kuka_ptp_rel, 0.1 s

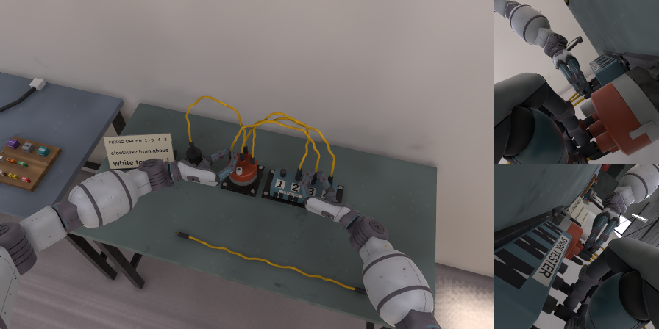R joints 50 44 -61 75 -3 35 -33, 817 -182 126, 94 33 1, -33 94 0, 6, tips 21 43 154, 34 71 155, 10 69 156. L joints 54 41 -64 75 -6 37 -29, 809 106 142, 89 -45 2, 46 89 -3, 6, tips 20 -43 153, 34 -70 155, 10 -69 156. Torso joints 551. Camera 143 -172 1149, 53 17 -83, 29 -96 -2

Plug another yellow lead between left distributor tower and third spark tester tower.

R: PTP_REL {A1 0.38, A2 0.24, A3 -0.44, A4 0.30, A5 0.01, A6 -0.48, A7 0.75}
R: GRIP(0.0)
R: SET_thumb({thumb_x -1.0, thumb_y -13.1, thumb_z 3.0})
R: SET_index({index_x 1.0, index_y 6.9, index_z 1.0})
R: SET_middle({middle_x 1.0, middle_y 9.0, middle_z 2.0})
L: PTP_REL {A1 0.36, A2 0.25, A3 -0.40, A4 0.41, A5 -0.30, A6 -0.64, A7 0.35}
L: GRIP(0.3)
L: SET_thumb({thumb_x -0.9, thumb_y 12.1, thumb_z 3.1})
L: SET_index({index_x 0.8, index_y -6.9, index_z 2.0})
L: SET_middle({middle_x 1.1, middle_y -9.0, middle_z 2.0})
